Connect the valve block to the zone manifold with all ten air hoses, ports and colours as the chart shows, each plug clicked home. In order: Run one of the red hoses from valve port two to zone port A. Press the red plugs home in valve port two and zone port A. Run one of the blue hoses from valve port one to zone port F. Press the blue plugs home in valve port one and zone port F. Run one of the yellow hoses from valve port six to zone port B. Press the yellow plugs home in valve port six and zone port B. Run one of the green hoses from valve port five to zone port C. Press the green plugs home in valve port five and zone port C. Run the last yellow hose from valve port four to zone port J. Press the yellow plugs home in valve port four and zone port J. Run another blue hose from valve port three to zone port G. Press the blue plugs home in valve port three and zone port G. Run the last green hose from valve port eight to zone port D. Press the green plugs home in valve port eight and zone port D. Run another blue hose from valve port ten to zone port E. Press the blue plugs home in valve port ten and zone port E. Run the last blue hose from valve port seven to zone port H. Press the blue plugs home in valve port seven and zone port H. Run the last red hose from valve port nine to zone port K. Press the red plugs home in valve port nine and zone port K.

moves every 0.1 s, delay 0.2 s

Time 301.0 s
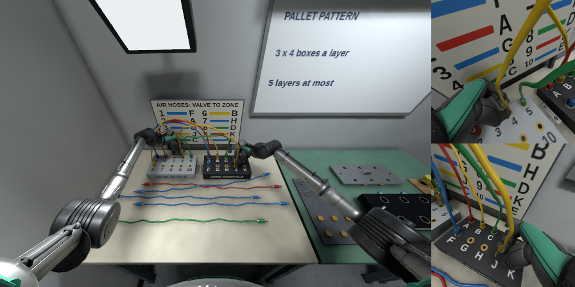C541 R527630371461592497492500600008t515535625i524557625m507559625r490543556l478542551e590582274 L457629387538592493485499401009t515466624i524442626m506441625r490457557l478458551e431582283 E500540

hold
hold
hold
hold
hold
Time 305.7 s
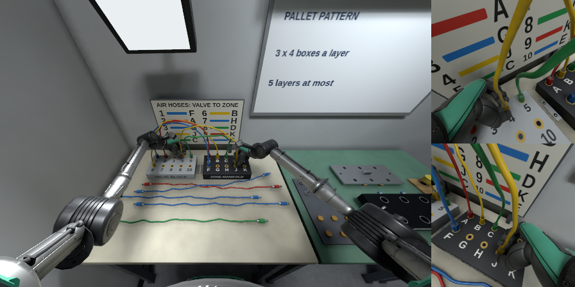C541 R527634372465594492492505600017t515530625i524562626m506563625r490543556l478542551e587582276 L458635387537592490485496401017t516470624i524437625m505438625r489457556l478458551e433582284 E500540

R500499499500500499500r500498506l501498505 L500499499500500501500m501498501l501503504
R500499499501500497500m500501500r500499504l501499504 L500498499501501504500t499500500r500501506l501501505
R500498499502499494500m500501500r500498507 L500496499502501507500
R499494500503499492500r500499505l501498503 L501491500503501509500r500500503l500500503
R499491500503499491500 L501488501503500510500r500500502
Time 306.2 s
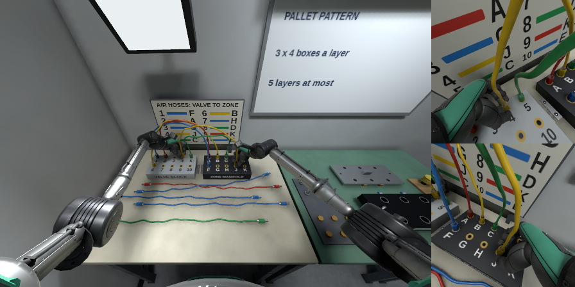C541 R527633371470595493492505600019t515530624i524564626m506563625r490541561l479540555e587582276 L458634386532594491484496401018t515470624i524436626m506436625r490459562l478461556e433583283 E500540

R499490500503500492500r500500502l500499502 L501488501503500509500r500500502l500500502
R500492500503500494500l500500501 L502491500503501507500l501500502
L501495500502501504500
R500499500l500501501 Lr500501501
hold
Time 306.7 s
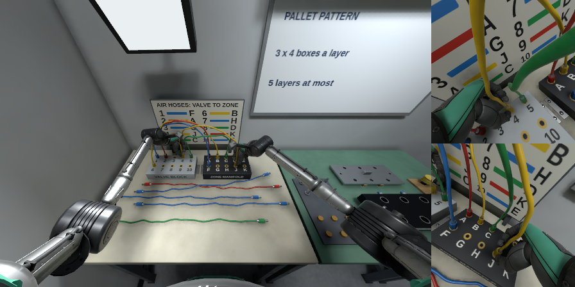C541 R528630372481598498492500600019t515530624i524564626m506564625r490540566l479538558e587581277 L458629387519598496484499401018t515470624i524436626m506436625r490459565l478461559e432584282 E500540

Rl500501501
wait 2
R499498500
R499497500
R499497500
R500498500500500499500
hold
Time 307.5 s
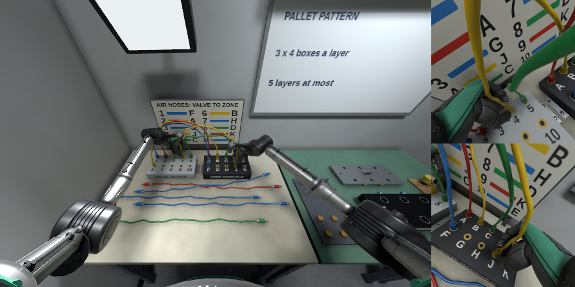C541 R527629372481598498492501600019t515530624i524564626m506564625r490540566l479539559e587581278 L458629387519598496484499401018t515470624i524436626m506436625r490460566l479461560e432584282 E500540

hold
Ri500498500 Lt500499500i500502500m500502500
Rt500504501i500494500m500495501 Lt500495500i500506500m500505500
Rm500495501 Lm500505500
Rt500504500i500494500m500495500 Lt500495500i500506500m500506500
Rt500506500i500494500m500494500 Lt500501500i500506500m500506500
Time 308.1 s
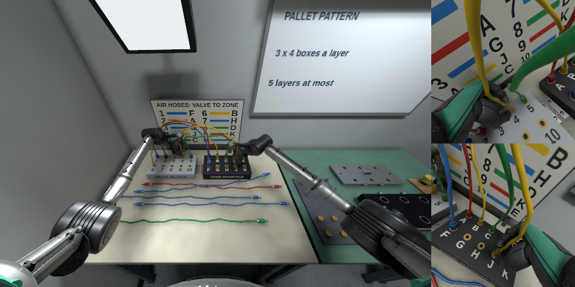C541 R527629372482598498492501600015t515531624i524560626m506562626r490540566l479539559e587581278 L458629387519598496484499401013t515468624i524440626m506439626r490460566l479461560e432584282 E500540

Rt500506500i500494500m500494500 Li500506500m500506500
Ri500494500m500494500 Lt500498499m500501499
Rt500502499i499498499m500498499 Lt501490497i499502498m500502498r500500499l500500499
Rt500511497i498493498m499493497r500500499l500500499 Lt501489498i498503498m500503498r500499498l500500498
Rt501513496i498493497m499492496r500500497l501500497 Lr500500497l500500497
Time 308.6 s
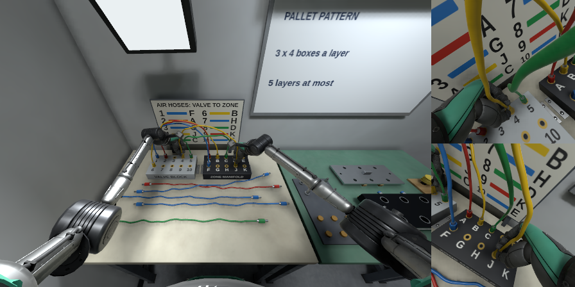C541 R527629372482598498492501600003t515536625i524553626m507555627r490540566l479539559e587581278 L458629387519598496484499401006t515468624i524447626m506445625r490460566l479461560e432584282 E500540

Rt501514496i499494498 Lt501491498r500500497
Rt502515495m500492496r500500497 Lt501490497i499505498m499504498r500500497l501499498
Rt502516495i499494498m500491496r500500497l500500498 Lt501489497i499506498m499505498r500500497l501499498
R500501500l500500498 Lt501488496m499506497l501499498
Rt502517495r500500497l500501498 Lt502487496i499507498r500499497l500499498
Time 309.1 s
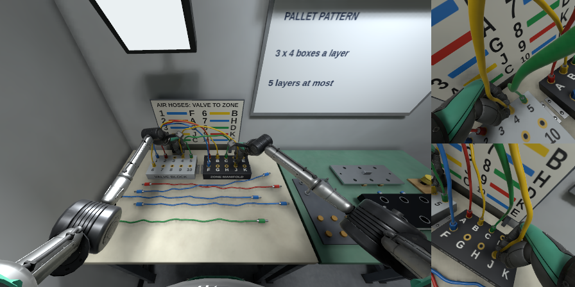C541 R527629372482598498492500600001t514536625i524549625m506555626r490540562l479539556e587581278 L458629387519598496484499401003t515464624i524446625m506445625r490460562l479460556e432584282 E500540

R499505500t502519493i497493497m499489495r500500497l501501498 L500504500t502486495i498508497m500507497l500500498
R499510499t502521493i497492497m499488495l501501498 L500509500t502488496i498507497m500506497r500499497l500500498
R499513498t502521492m499488494r500501498l500501498 L500513499t502487495l500499498
R499515498 L500515498t502485495i498508497m500507497r500499498l500499498
R499516498m498487494r499501499l500501499 L500515498t502483494m500508496
